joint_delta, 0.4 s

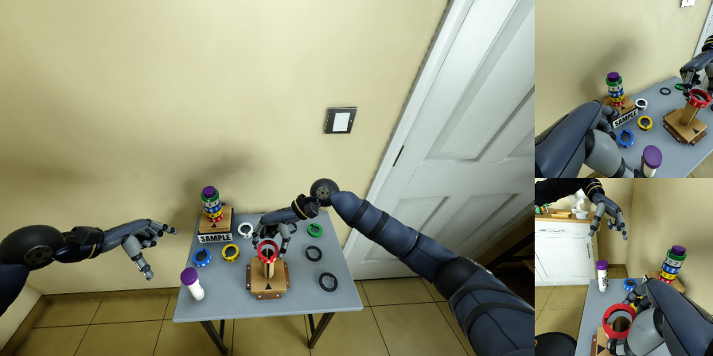R joints 47 33 -55 97 94 -69 -10, 442 -23 168, -46 25 -85, 41 91 5, 36, tips 15 11 124, 15 78 125, 6 45 62, -10 42 56, -22 42 51. L joints -4 59 4 128 76 -62 29, 421 239 219, -10 -49 -86, -98 21 0, 72, tips 15 12 123, 15 -105 124, 6 -44 74, -10 -40 67, -22 -39 60. Torso joints 743. Base. Camera 135 -5 684, 76 -4 -64, -6 -100 0

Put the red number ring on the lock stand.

R485496496485492512483485t501512499i501488499m500499501r500500500l501499501 L500500500500500500500499t500500500i500500500m500500500r500499499l500499500 B500500500
